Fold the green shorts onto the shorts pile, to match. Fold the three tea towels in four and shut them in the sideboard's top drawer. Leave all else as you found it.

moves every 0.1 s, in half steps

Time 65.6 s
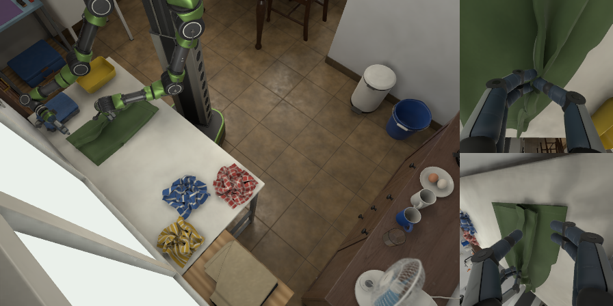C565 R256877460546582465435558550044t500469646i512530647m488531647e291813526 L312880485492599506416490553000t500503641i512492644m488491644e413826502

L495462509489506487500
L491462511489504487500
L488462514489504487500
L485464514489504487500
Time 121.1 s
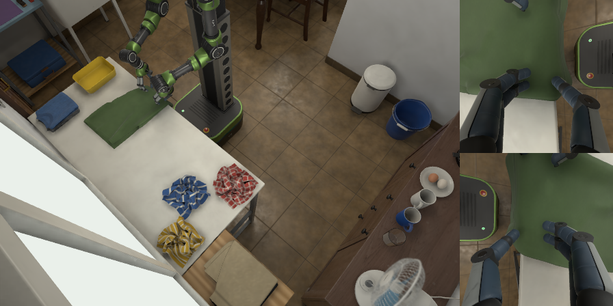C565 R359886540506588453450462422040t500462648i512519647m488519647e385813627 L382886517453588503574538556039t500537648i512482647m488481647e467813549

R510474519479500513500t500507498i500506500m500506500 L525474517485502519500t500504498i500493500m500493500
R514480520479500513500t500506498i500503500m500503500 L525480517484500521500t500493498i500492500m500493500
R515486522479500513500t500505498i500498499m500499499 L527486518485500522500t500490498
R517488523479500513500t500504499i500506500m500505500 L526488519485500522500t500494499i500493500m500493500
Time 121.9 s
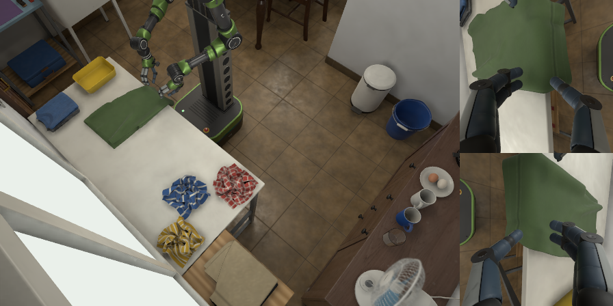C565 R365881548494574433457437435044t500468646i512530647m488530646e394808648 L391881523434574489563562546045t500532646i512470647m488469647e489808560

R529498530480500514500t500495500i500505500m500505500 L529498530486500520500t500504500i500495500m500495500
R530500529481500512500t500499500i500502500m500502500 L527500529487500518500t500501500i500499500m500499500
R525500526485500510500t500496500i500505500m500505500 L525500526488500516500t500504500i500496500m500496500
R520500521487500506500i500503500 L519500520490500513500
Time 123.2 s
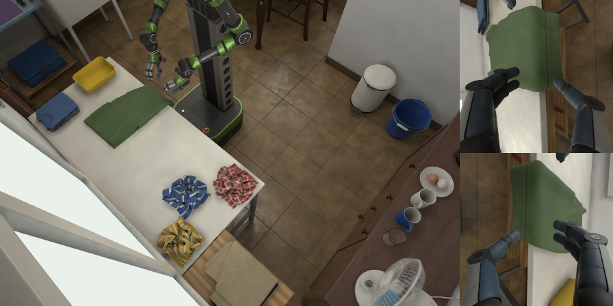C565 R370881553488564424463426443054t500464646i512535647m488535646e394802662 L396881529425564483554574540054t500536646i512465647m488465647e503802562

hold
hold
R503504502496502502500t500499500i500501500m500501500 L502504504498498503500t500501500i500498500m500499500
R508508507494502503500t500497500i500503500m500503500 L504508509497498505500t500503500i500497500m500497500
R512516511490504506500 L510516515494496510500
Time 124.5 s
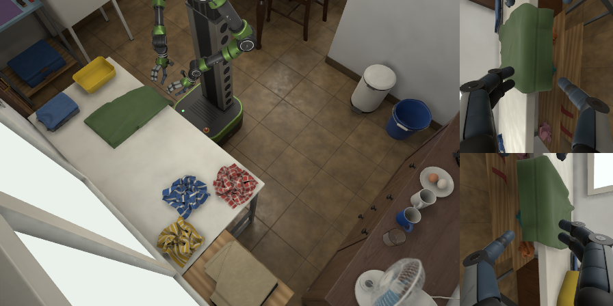C565 R374892557476545414471412462071t500455646i512544647m488543646e381801668 L399892534416545470536588532071t500545646i512457647m488457647e508801548

R496552495481500512500t500498500i500502500 L496552495486500517500i500498500m500498500
R492546493483500513500 L493544492487500515500
R493534489487500511500 L490534490489500515500
R487522483492500507500 L484522484
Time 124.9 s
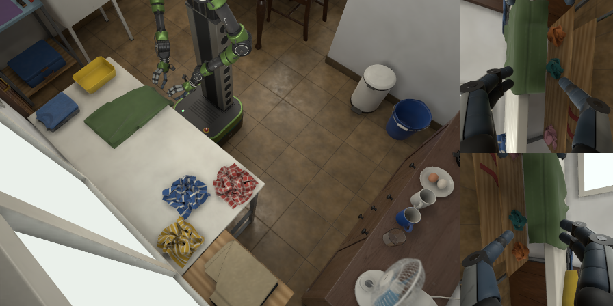C565 R372900556473534410477407472074t500454646i512545647m488545646e377804662 L397900532412534467527593524074t500546646i512455647m488455647e503804544

R479514476 L478514478
R470508471 L473508471
R468504468499500502500 L470504469
R471500470 L471500470
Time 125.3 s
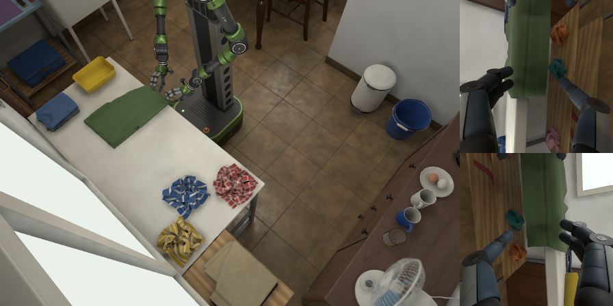C565 R368902551472532409479406474074t500453646i512545647m488545646e384806657 L393902528411532466525594523074t500546646i512455647m488455647e498806550

R477500475 L475500474
R484500484
L493500492
hold
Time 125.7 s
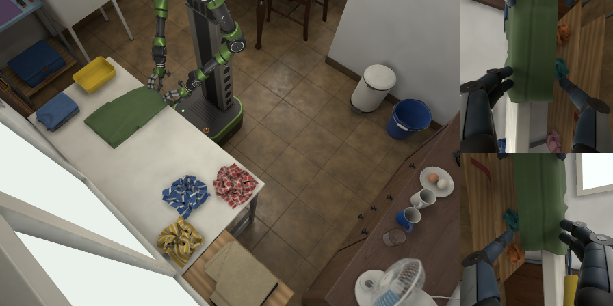C565 R365902548472532409479406474074t500453646i512545647m488545646e387807654 L390902525411532467525594523074t500546646i512455647m488455647e495807553

hold
hold
hold
R498498496 L495498497
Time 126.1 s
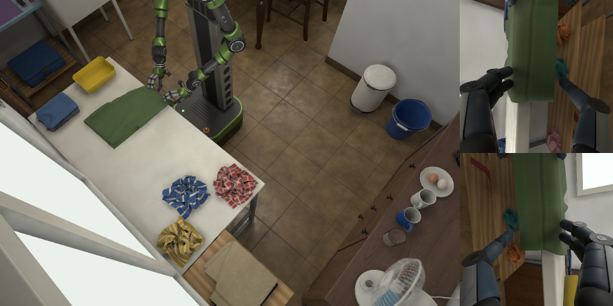C565 R365902548472532409479406474074t500453646i512545647m488545646e387807654 L390902525411532466525594523074t500546646i512455647m488455647e495807554

R493496492 L492498493
R492496491501500498500 L490496490498500499500
R492496491i500499500m500499500 L492496491t500499500i500501500m500501500
R493494492t500501500 L493494492
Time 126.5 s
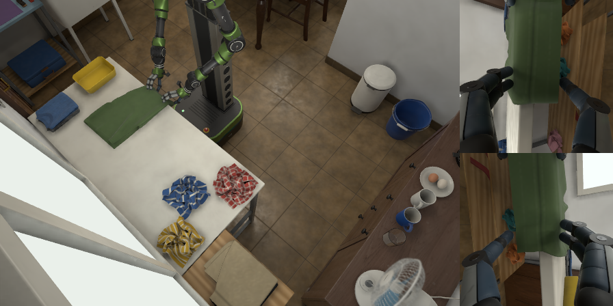C565 R364901546473532409479406473074t500453646i512545647m488545646e388807653 L389901523411532466525594523073t500546646i512455647m488455647e494807554

R496494495t500503500i500497500m500498500 L496494495t500498500i500502500m500503500
R497492498t500505500i500496500m500496500 L498492496t500496500i500503500m500504500
R500492500t500503500i500497500 L500492500t500497500m500503500
R502488501t500505500i500496500m500496500 L502490501t500495500i500504500m500504500
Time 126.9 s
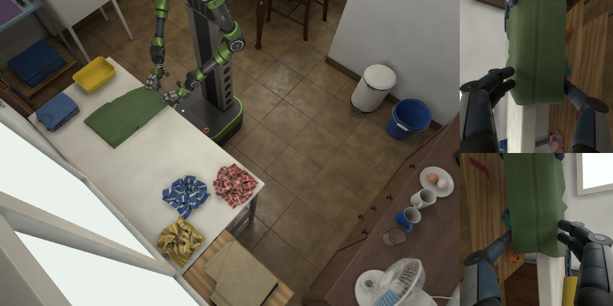C565 R363900546473532409478406473067t500457646i512542647m488541646e389807653 L388900523412532466526594523067t500543646i512458647m488458647e494807555

R502488501t500512498i500490499m500490499 L502488501t500488498i500510499m500509499
R501488503t500521496i500483498m500483498 L502488501t500499500i500501500m500501500
R502490504t500521495i500483497m500482497 L503488502t500492498i500507499m500507499
R502490504t500512498i500489499m500489499 L504490505t500490498i500509499m500509499
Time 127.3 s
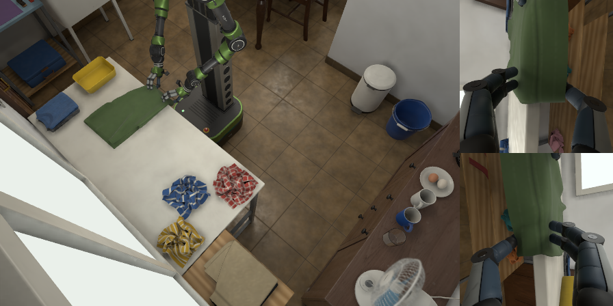C565 R364898546473532409479406473031t500478642i512526644m488526644e389806655 L389898523412532466526594523053t500535645i512464646m488464646e495806555

R504490505t500503500i500495500m500495500 L504490505t500487498i500511499m500511499
R506490506t500496502i500501501m500500501 L504492505t500485497i500513498m500513498
R506490506t500493503i500505502m500504502 L506492506t500490499i500509499m500509499
R506492506t500491503i500507502m500507502 L508492507t500495500i500505500m500506500
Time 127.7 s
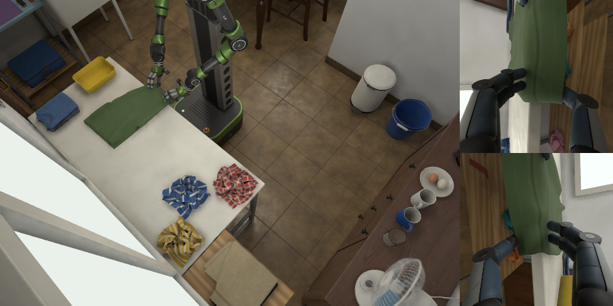C565 R365896547473532409478406473035t500474644i512526646m488526646e388806657 L389897524412532466526594523025t500520642i512478645m488477645e497806555

R507492508t500495502i500503501m500503501 L507492508t500500501
R508494509 L507492508t500503502i500499501m500499501
R508494509t500503500i500496500m500496500 L508492509t500505502i500498501m500498501
R508494509t500509498i500494499m500494499 L509494508t500506502i500497501m500497501
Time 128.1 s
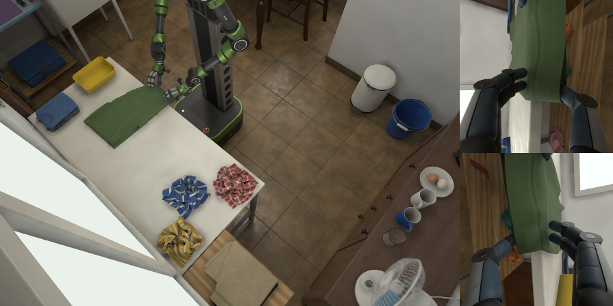C565 R366895549473532409479406473039t500471646i512527647m488527647e388805659 L391895525412532466526594523029t500523645i512477646m488477646e499805554

R507492508t500516495i500488497m500488497 L509494508t500503501i500498501
R508494509t500502500i500499500m500499500 L507494508t500495499i500503500m500503500
R508494509t500507499i500494499m500494499 L508494509t500488497i500508498m500508498
R508496509t500514496i500488497m500488497 L508496509t500498500i500503500m500502500
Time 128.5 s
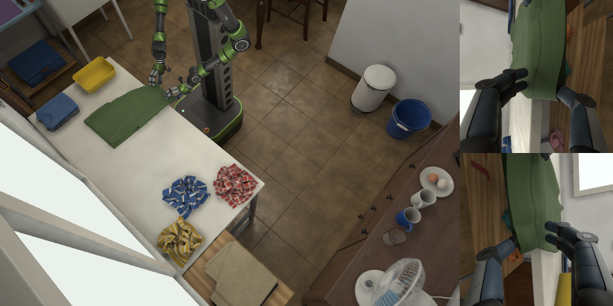C565 R367894550473532409479406473022t500481644i512520645m488520645e386804661 L392894527412532466525594523021t500518644i512480645m488480645e501804553

R508496507t500519492i500484495m500484495 L509498508t500499500i500502500m500501500
R506498506t500497503i500501502m500501502 L508498507t500493498i500507499m500507499
R506500506t500494506i500502504m500502504 L506500506t500498501i500503501m500505501
R506504506t500490505 L504502505t500499502i500503501m500503501
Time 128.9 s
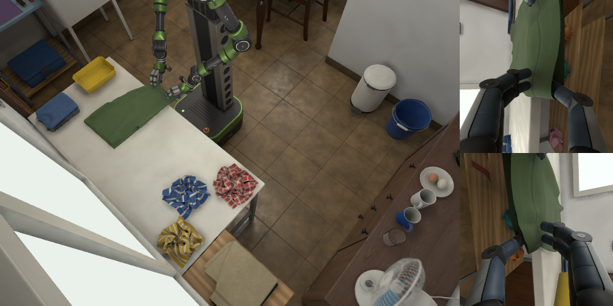C565 R368894551473532409478406473013t500485645i512515646m488515646e385803662 L393894528412532466525594523015t500516644i512484646m488484646e503803551

R504504505i500497501m500497501 L504504505t500500502i500502501m500502501
R502506504i500495500m500495500 L502506504t500497501i500504500m500504500
R502506504i500494500m500494500 L502506504t500495500i500505500
Ri500495500m500495500 Lt500495500i500505500m500504500
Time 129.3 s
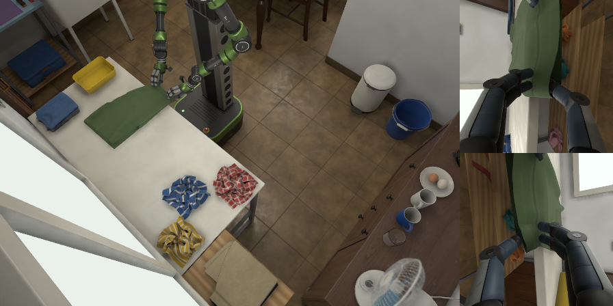C565 R369895552473532409479406473011t500481645i512510647m488510647e384803662 L394895528412532466525594523009t500514646i512488647m488487646e503804550

Ri500495500m500494500 L502502501t500495500i500505500m500504500
Ri500494500m500494500 Lt500495500i500505500m500505500
Ri500494500m500494500 Lt500495500i500505500m500505500
Ri500494499m500493499 Lt500494500i500505500m500506500
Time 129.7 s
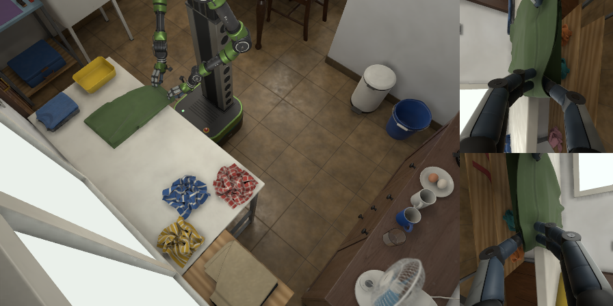C565 R369895552473532409479406473006t500481645i512504647m488505648e384803662 L394895528411532466525594523002t500510646i512492647m488490648e503804550

Rt500507498i500495497m500493497 Lt500494499i500506499m500507499
Rt500518493i500488494m500487493 Lt500498499i500507499m500508499
Rt500526488i500483490m500481489 Li500508498m500509498
Rt500524488i500483490m500481489 Lt500489495i500508496m500509496
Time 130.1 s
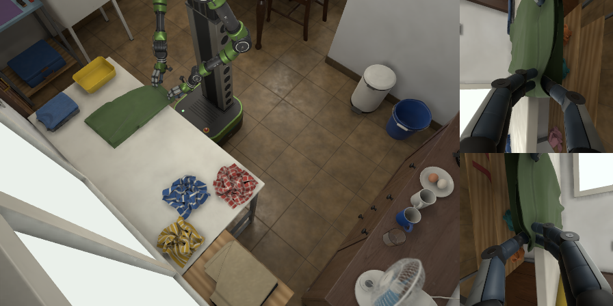C565 R369895552473532409479406473000t500486644i512501645m488501646e384803662 L394895528412532466525594523001t500511647i512494648m488493648e503804550

Lt500478489i500515492m500515492
Lt500470483i500521488m500522488
Lt500470482m500523487
Lt500471483i500522488
hold
Lm500522488
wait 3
Rt500521490i500485492m500484491 Lt500474485i500520489m500520489
Rt500511495i500498497m500496496 Lt500488492i500508494m500508494
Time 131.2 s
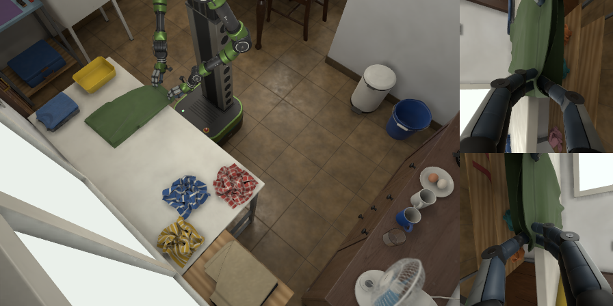C565 R369895552473532409479406473000t500486644i512501645m488501646e384803662 L394895528411532466525594523000t500508646i512494647m488493648e503804550

Rt500498500i500513501m500512500 Lt500506498i500493498m500493498
Rt500493501i500519501m500519500 Lt500513500i500487500m500487500
Rt500490502i500519501m500519501 Lt500515501i500485500m500486500
Ri500512501m500512501 Li500489501m500490501
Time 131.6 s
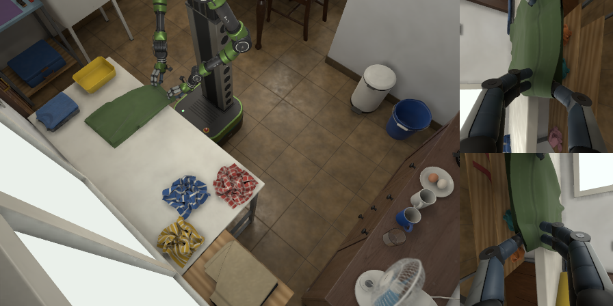C565 R369895552473532409479406473019t500481645i512516646m488517646e384803662 L394895528412532466525594523019t500518645i512483646m488482647e503804550

Rt500497501i500505501m500504501 L500500500t500504500i500496500m500497500
hold
R503500502t500497500i500503500m500503500 L502500504t500503500i500497500m500497500
R508502507i500503500 L507500508
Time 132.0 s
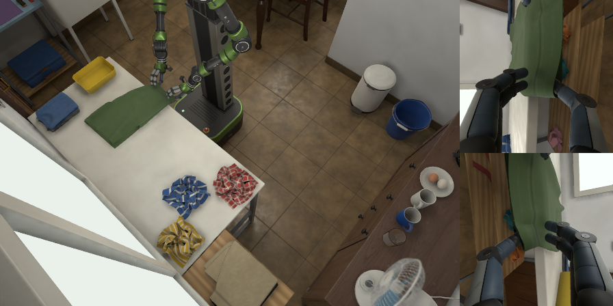C565 R369895552472532409478406473027t500477646i512522647m488521647e384803662 L394896529412532466525594523028t500523645i512478646m488479647e503804550

R512502511t500494500i500507500m500507500 L512500511t500507500i500493500m500493500
R513502514t500495500 L514502512t500505500
R512504511t500494500i500506500m500506500 L512504511t500506500i500493500m500493500
R510506510t500493500i500507500m500507500 L509508512t500506500i500493500m500493500
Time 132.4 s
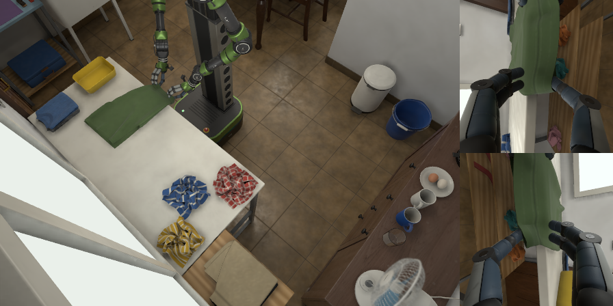C565 R371896554473532409479406473040t500471646i512528647m488528647e380803663 L396896531412532466525594523041t500530645i512472646m488472647e504803547

R509512508m500506500 L508512509t500506500i500493500m500493500
R508518507t500491500i500509500m500509500 L505516507t500509500i500491500m500491500
R505520503t500495500i500505500m500506500 L504520505t500506500i500494500m500494500
R503520502t500490500i500510500m500510500 L502522504t500509500i500491500m500491500
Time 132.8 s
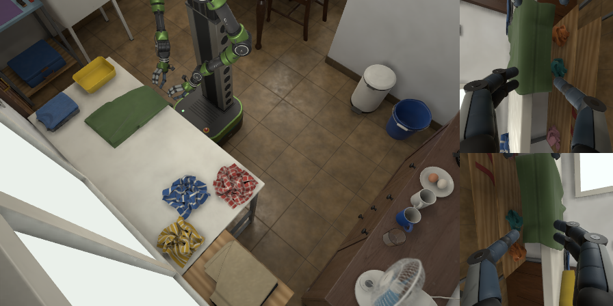C565 R372898555473532409479406473057t500462646i512537647m488536647e377803662 L397898532412532466525594522059t500538645i512463646m488463647e503803544

R500518500t500495500i500505500m500505500 L500520500t500506500i500494500m500494500
R498518496t500492500i500509500m500508500 L497518498t500508500i500492500m500492500
R494518494 L494516494
R492516491t500493500i500507500m500507500 L492516491t500506500i500494500m500493500
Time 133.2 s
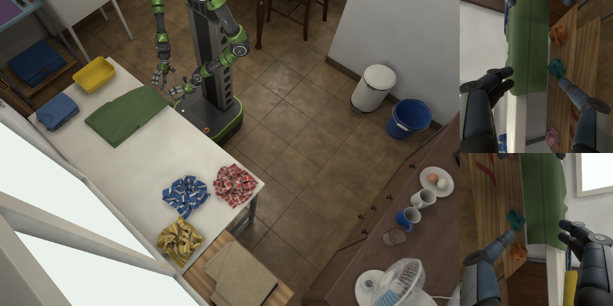C565 R372902555473532409479406473073t500454646i512545647m488544647e378804660 L397902532411532466525594523075t500547646i512455647m488455647e501805545

R489514487t500494500i500506500m500506500 L488514489t500506500i500494500m500494500
R487512486t500494500i500506500m500506500 L486512488t500506500i500494500m500494500
R487510486t500494500i500506500m500506500 L487510486t500505500i500494500m500494500
R487506486 L487506486m500496500
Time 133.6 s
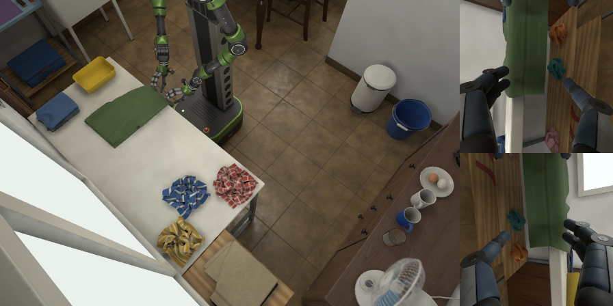C565 R370904553473532409479406473087t500447646i512552647m488551647e382806657 L395904530411532466525594522088t500553646i512448647m488448647e498806548

R487504486 L486504485t500502500
R486502488 L485500487
R486500488 L486500488t500501500
R487500486 L489500487
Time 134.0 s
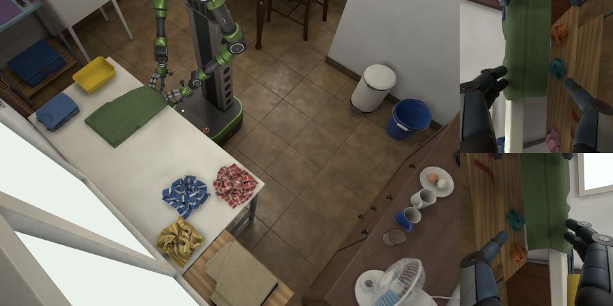C565 R368904550473532409479406473092t500445646i512554647m488554647e385807654 L392904527411532466525594522092t500555646i512446647m488446647e495807551

R487500486t500499500i500501500m500502500 L487500486t500501500i500499500m500499500
R486500485 L487500486
R486498485 L486500485t500501500m500499500
R486498485m500501499 L486500485i500499500
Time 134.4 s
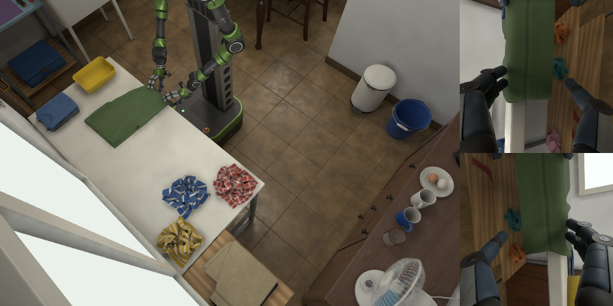C565 R365904548473532409479406473094t500444646i512554647m488555647e387807652 L390904525411532466525594522093t500556646i512446647m488445647e493807553

R487500486i500501499 L486498485t500501500m500499500
R486500485t500499500 L486498485i500499500
R486500485 L486498485
R484498484i500501500 L486500485
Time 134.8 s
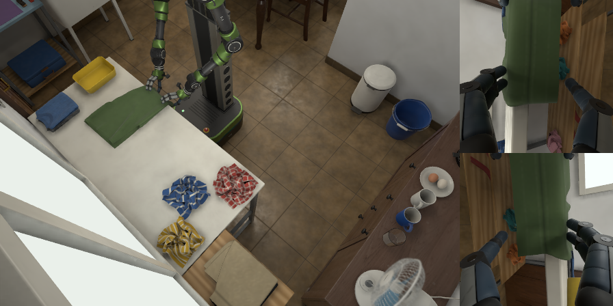C565 R363904545473532409479406473095t500444646i512555646m488556646e388808650 L388904522411532466525594523094t500556646i512445647m488445647e490808554

R486498488 L487500486
R491498492
hold
hold
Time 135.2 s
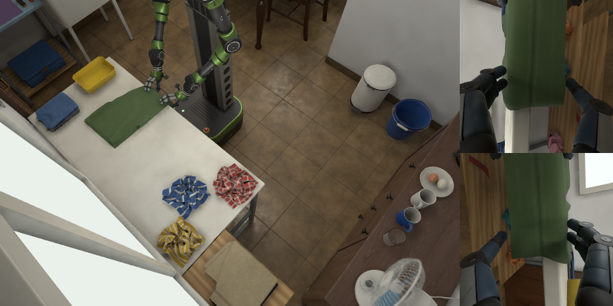C565 R361904544473532409478406473095t500443646i512556646m488556646e389809648 L386904520412532466525594523095t500556646i512445647m488445647e489809555

L500498500
hold
hold
hold
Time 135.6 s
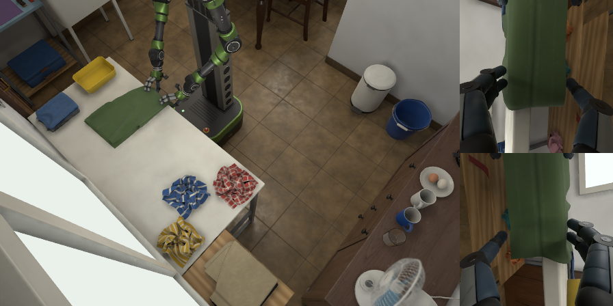C565 R361904544473532409479406473095t500443646i512556646m488556646e389809648 L386904520412532466525594523095t500556646i512445647m488445647e489809555

hold
hold
hold
hold
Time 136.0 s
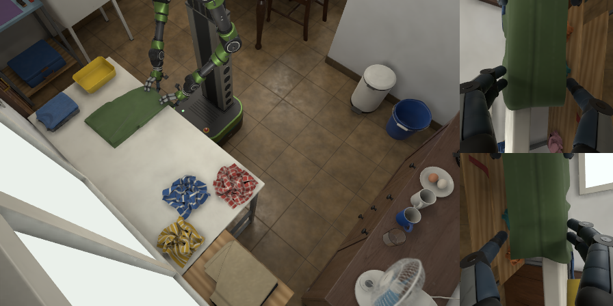C565 R361904544473532409479406473095t500443646i512556646m488556646e389809648 L386904520412532466525594523095t500556646i512445647m488445647e489809555

hold
R498498496 L497498498
R495496493t500499499i500499500m500498500 L493494496
R494492490t500503500i500496501m500496501 L491492492
R494492490t500501499i500498500m500499500 L491492492
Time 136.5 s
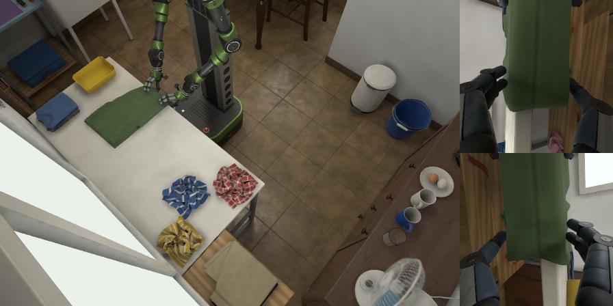C565 R361903543472532409479406473094t500443646i512555647m488554646e389809648 L385903520411532466525594523095t500556646i512445647m488445647e488809555

R495492493t500501500i500499500 L492492493t500496500i500503500m500502500
R497492494 L493490496t500499500i500501500m500501500
R498490496 L495490497502500501500t500496500i500503500m500503500
R499490497501500503500t500501500m500499500 L497490498t500498500
